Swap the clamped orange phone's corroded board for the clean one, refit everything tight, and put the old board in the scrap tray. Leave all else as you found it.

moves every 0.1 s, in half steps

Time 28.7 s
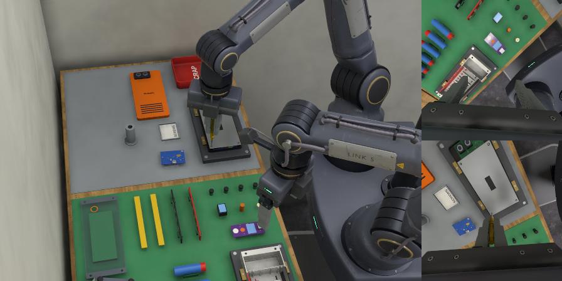C548 R513747479500600500597500477007e570656522 L544730413500600500564500577088e614656380

R501504502500370500500
R501504502500370500500
R500504500500372500500
R500504500500372500500
R500504500500374500500e483512521
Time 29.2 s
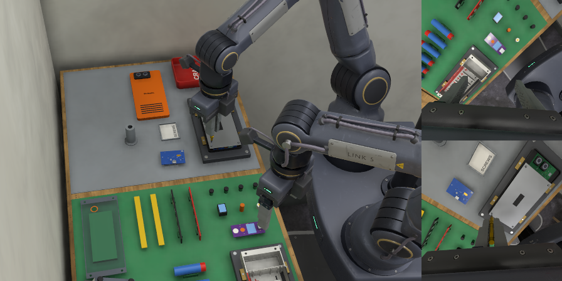C548 R513746479500600500554500584007e568658526 L544730413500600500564500577088e614656380

R503504501500372500500
R503504501500370500500
R503504501500370500500
R503504501500372500500
R503504501500372500500
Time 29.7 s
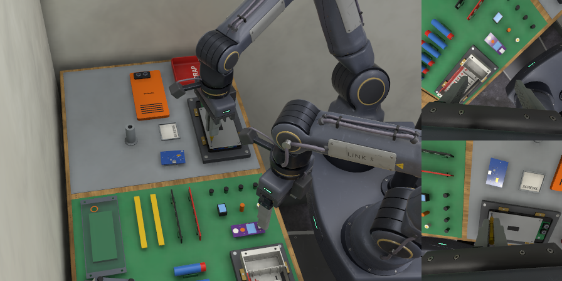C548 R513746478499600500447500585007e565661531 L544730413500600500564500577088e614656380

R503504501500374500500
R503504501500370500500
R503504501500374500500
R503504501502372499500e478520522
R503504501502374499500
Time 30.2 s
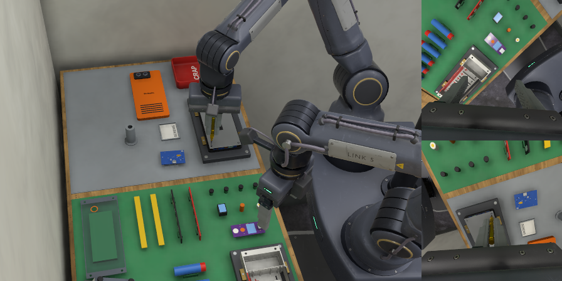C548 R513746478500600500401500489007e561664535 L544730413500600500564500577088e614656380

R502504503500374500500
R502504503500372500500
R502504503500370500500
R502504503500372500500
R502504503500372500500e475526524
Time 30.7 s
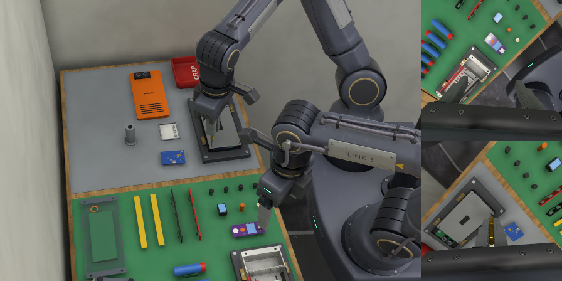C548 R513746478500600500466500406007e557668540 L544730413500600500564500577088e614656380

R501504502500382500500
R501504502500420500500
hold
hold
hold
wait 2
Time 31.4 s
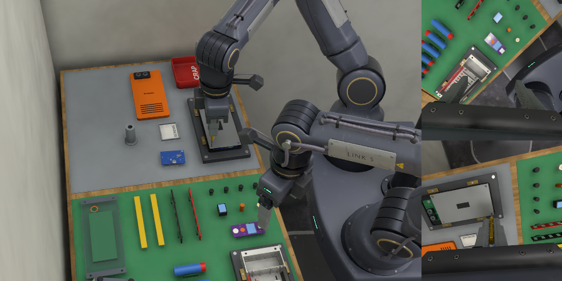C548 R513746478500600500511500401007e554672543 L544730413500600500564500577088e614656380

hold
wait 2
R501498502
R501494502500506500500
R501492502501548502500
R503494501501594502500
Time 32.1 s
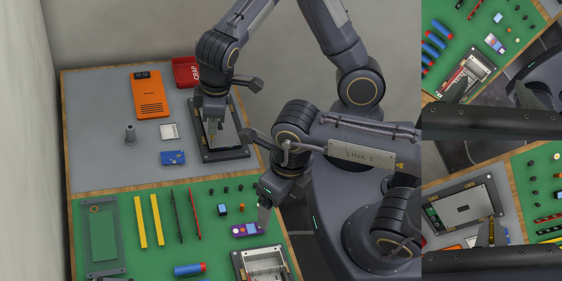C548 R513746479500600500488500401007e555671542 L544730413500600500564500577088e614656380

R502498499500618500500
R500498500500622500500
R500498500500624500500
R503498501500626500500
R503498501500624500500e514488486
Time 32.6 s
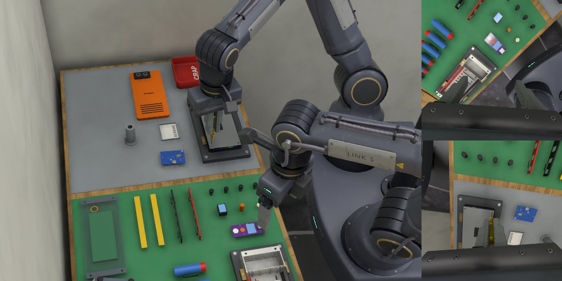C548 R513746478500600500406500466007e560665537 L544730413500600500564500577088e614656380

R500498500501622502500
R500500500500624500500
R500498500500624500500
R503498501500626500500
R503498501500628500500
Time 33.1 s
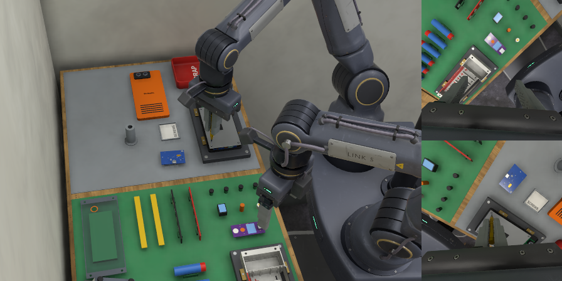C548 R513746478500600500429500570007e564662532 L544730413500600500564500577088e614656380

R501500502500624500500
R501498502500624500500
R501498502500622500500
R503498501500624500500
R503500501500626500500e506494487
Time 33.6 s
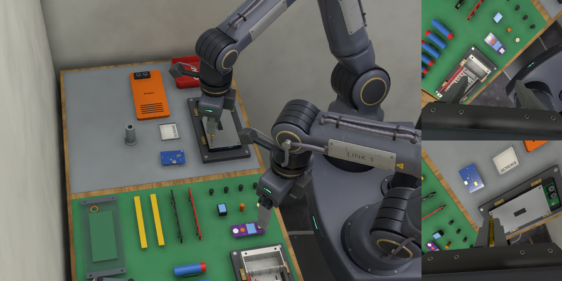C548 R513746479500600500532500595007e567659528 L544730413500600500564500577088e614656380

R503500501500626500500
R501500502500626500500
R503498501500626500500
R503498501500626500500
R503498501500626500500
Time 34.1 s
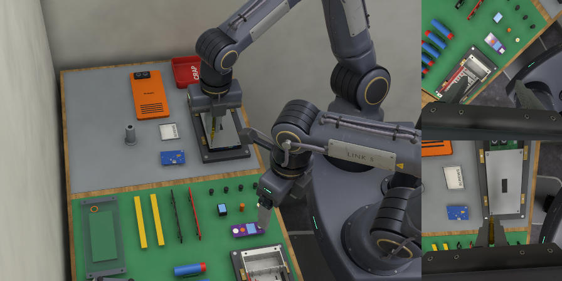C548 R513746479500600500599500513007e569657524 L544730413500600500564500577088e614656380

R503498501500624500500
R503500501501618502500
R503506501501574502500
R502510499500522500500
R501508502500456500500
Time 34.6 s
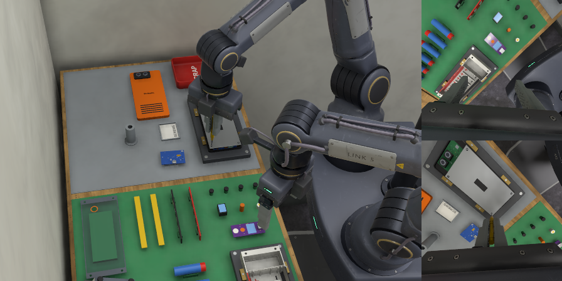C548 R513746479500600500588500452007e571656521 L544730413500600500564500577088e614656380

R500506500500404500500
R500506500500378500500
R500506500500370500500e482510524
R500506500500372500500
R500506500500374500500
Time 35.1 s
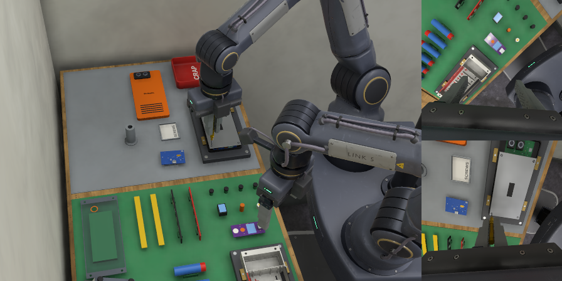C548 R513746479500600501584500554007e568658525 L544730413500600500564500577088e614656380

R500506500500374500500
R501506502500374500500
R501506502500370500500
R503506501500372500500
R503506501500374500500
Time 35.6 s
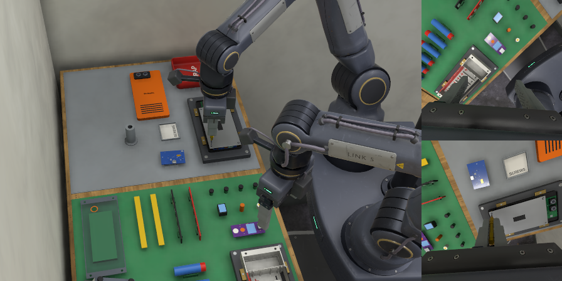C548 R513746478499600500489500599007e566660529 L544730413500600500564500577088e614656380

R503506501499372498500
R503506501499372498500
R503506501500372500500e480516520
R503506501500372500500
R503506501500370500500
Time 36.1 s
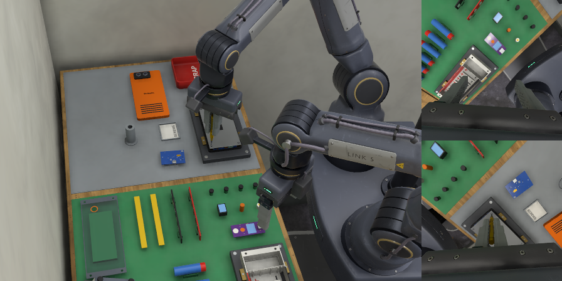C548 R513746478500600500406500533007e562663534 L544730413500600500564500577088e614656380

R503506501500372500500
R503506501500374500500
R501506502500372500500
R502506503500372500500
R502506503500374500500e478524524
